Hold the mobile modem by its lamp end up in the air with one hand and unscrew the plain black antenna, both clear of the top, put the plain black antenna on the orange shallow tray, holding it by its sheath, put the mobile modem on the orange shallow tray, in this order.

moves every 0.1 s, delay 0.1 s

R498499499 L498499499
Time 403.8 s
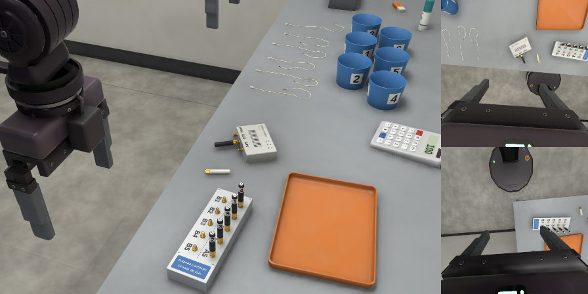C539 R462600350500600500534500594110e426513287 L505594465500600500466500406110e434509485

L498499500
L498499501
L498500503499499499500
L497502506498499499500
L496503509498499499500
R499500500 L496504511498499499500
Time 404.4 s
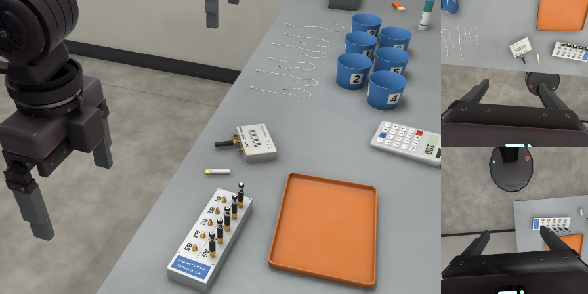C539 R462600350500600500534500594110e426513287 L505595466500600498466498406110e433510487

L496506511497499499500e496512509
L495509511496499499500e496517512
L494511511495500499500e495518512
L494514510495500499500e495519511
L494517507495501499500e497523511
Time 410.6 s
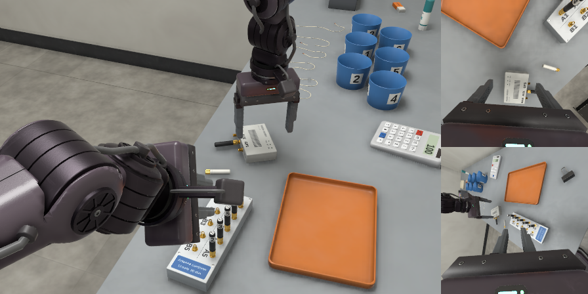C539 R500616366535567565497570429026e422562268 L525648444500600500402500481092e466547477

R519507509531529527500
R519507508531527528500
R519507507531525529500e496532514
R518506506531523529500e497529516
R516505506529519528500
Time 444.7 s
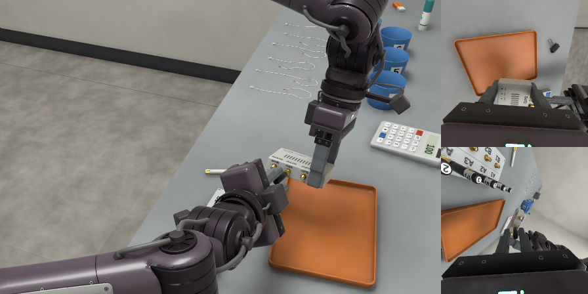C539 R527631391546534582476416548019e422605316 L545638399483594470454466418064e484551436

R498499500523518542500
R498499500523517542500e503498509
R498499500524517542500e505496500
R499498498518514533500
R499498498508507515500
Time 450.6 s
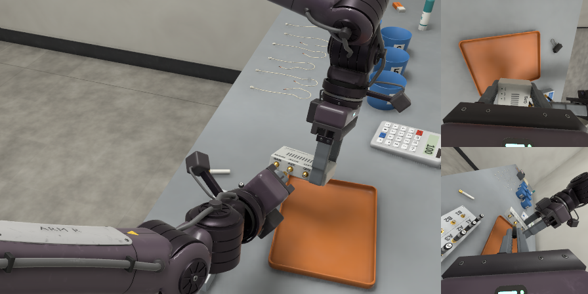C539 R526630390546534582562421498009e441561299 L547639402483594470453466419064e484552435

R508510488509515518500 L504504506502519491500
R510515483512521525500 L499500496503526489500
R512517481516524529500 L496498491504528489500
R513518479518527530500 L495498491504529490500
R514520479520528529500 L497499491504530491500
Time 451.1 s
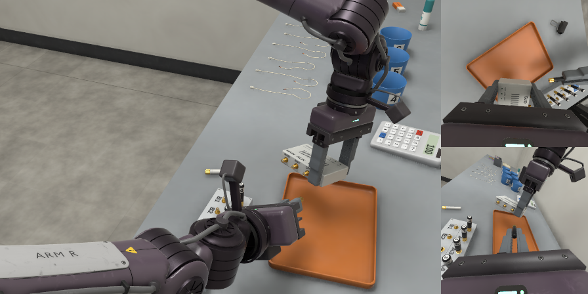C539 R533638382557539572581459458009e439568296 L549642403489598481418480447064e484550433

R515521481520527526500 L498499491505529492500e501501484
R513523492513519517500 L497499491505529493500e500504484
R511522503506509508500 L498499491505529494500e501502484
R508515506e502514527 L497499492506528494500e500500484
R504508504 L498498492506526495500e501502484
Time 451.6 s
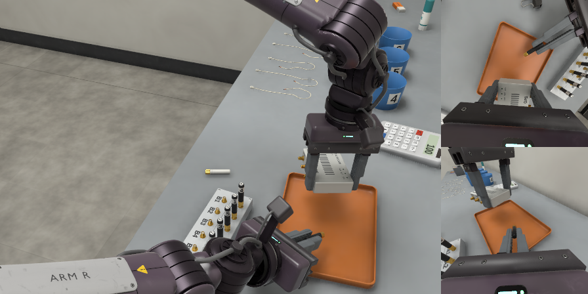C539 R541651378566544561567500426009e436581301 L550642398496600494400496500064e485548430

Re500502513 L497497494504520497500e500503485
L496499496503512498500
L498498498502505499500
R497500501
L498497500500500499500
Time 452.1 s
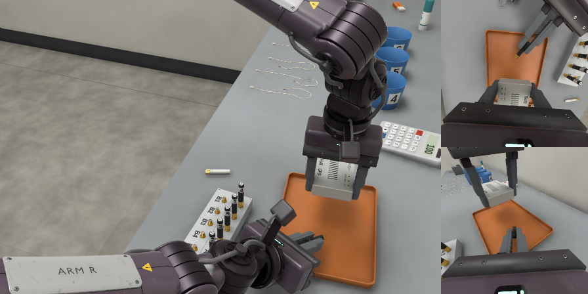C539 R542653378566544561567500426009e436582306 L550642396499600500404499526064e485547426

hold
hold
hold
hold
hold
R499499498 L498498499
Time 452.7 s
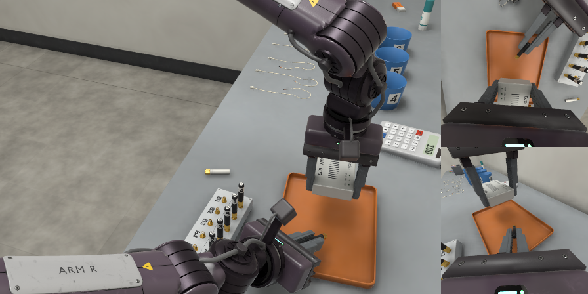C539 R542652378566544561568500426009e437582306 L550642396500600500404500526064e485547427

hold
hold
hold
R498500500
R498501500
R498504499
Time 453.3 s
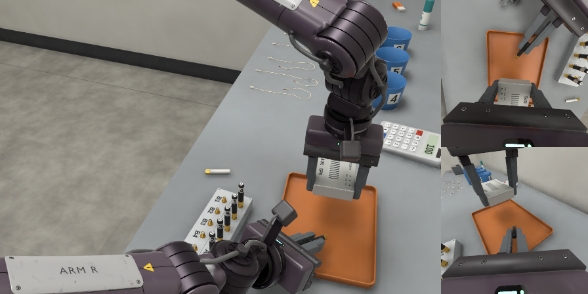C539 R542653378566544561568500426009e437583306 L550642395500600500404500526064e485547426

R497507499
R497508499
R498507499
R498505499
R498502500500500500510
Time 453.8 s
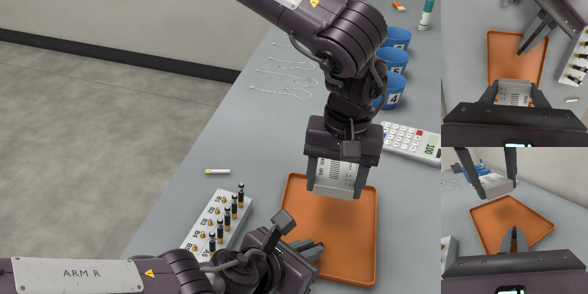C539 R542657378566544561568500426009e436585309 L550642395500600500404500526064e485547426

R498500499500501500507
hold
R498498499500500500500
hold
hold
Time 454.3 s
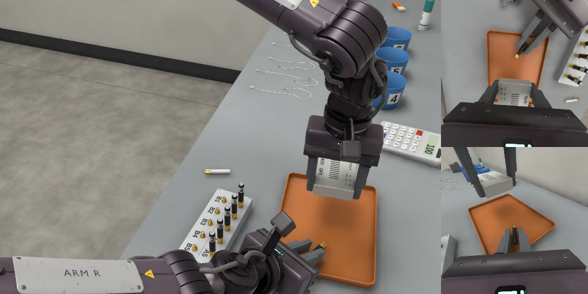C539 R542658378567544560567500426016e436586310 L550642395500600500404500526064e485547426

hold
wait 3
R497498500
hold
hold
hold
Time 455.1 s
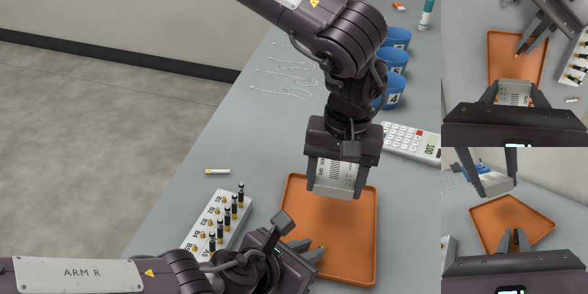C539 R542658378567544560567500426016e436586310 L550642395500600500404500526064e485547426

R496495498 L497503500
R494489497 L497509500
R492481494 L497516500
R487475491500500500534 L497521500
R478472484 L497521500
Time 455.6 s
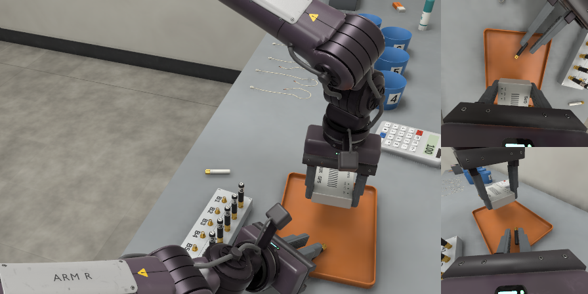C539 R540652377567544560567500426016e436583304 L550648395500600500404500526064e485550425

R470471478 L497519500
R465471474 L496513500
R463473474 L497507500
R464474475 L497502501
R468476477
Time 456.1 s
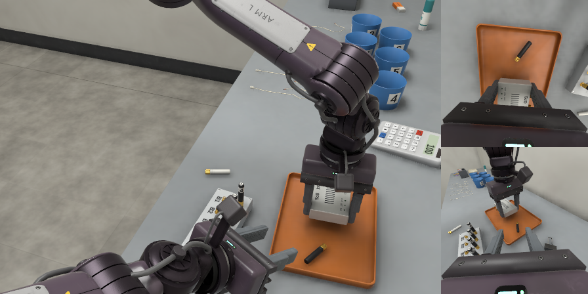C539 R522637364567544560567500425050e428571278 L550656395500600500404500526064e484557421

R476483483
R485490490
R492495496
R497498499
hold
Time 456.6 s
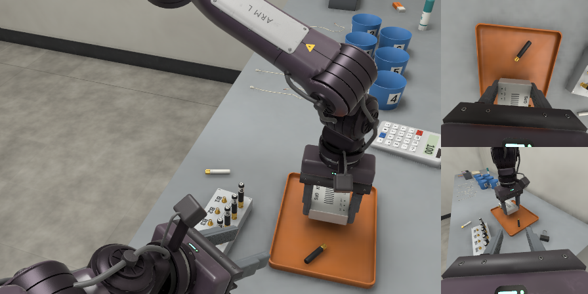C539 R513630358567544560567500426050e419565267 L550656395500600500404500526064e484557421

hold
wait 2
R499500500 L497498501
R500500500 L497498502
hold
hold
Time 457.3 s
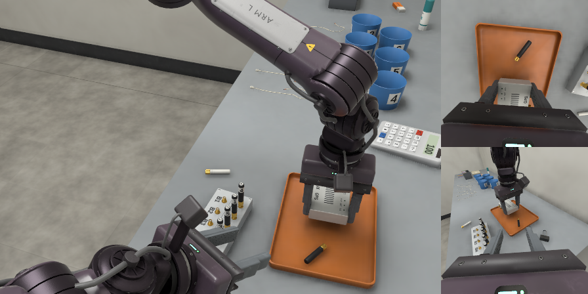C539 R514631357567544560567500426050e419565267 L550656395500600500404500526064e484557422

hold
L497499500
L497501500
L496505501
L497507501
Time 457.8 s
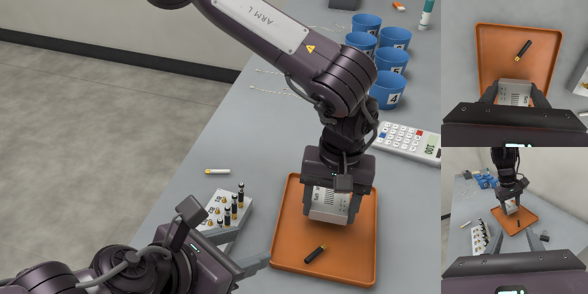C539 R514630358567544560567500426050e419565267 L550657395500600500404500526064e484557421

L497507501
L497507500
L497505500
L497502500500500500515
L497500501
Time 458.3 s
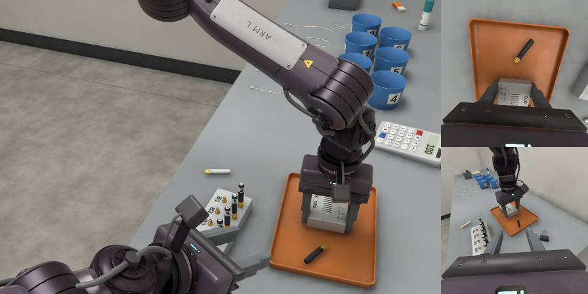C539 R514631358567544560567500426050e419565267 L550662395500600500404500526064e483561419

hold
hold
hold
hold
hold
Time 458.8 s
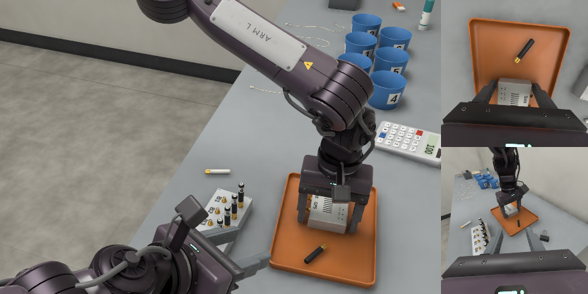C539 R514630358567544560567500426050e419565267 L550662395500600500404500526079e483562418

hold
L496494501
L496488501
L496479501
L493472501500500500531
L486467504
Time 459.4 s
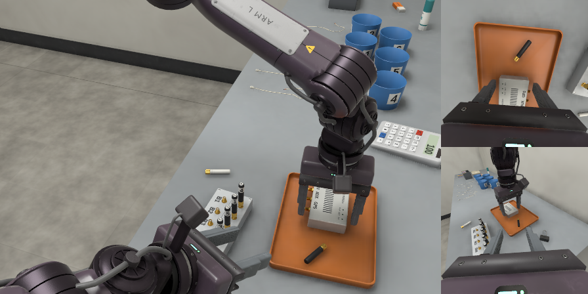C539 R514631358567544560567500426050e419565267 L550655396500600500404500526079e484558422

L478465505
L475467506
L476472505
L482480503
R499500499 L489488502
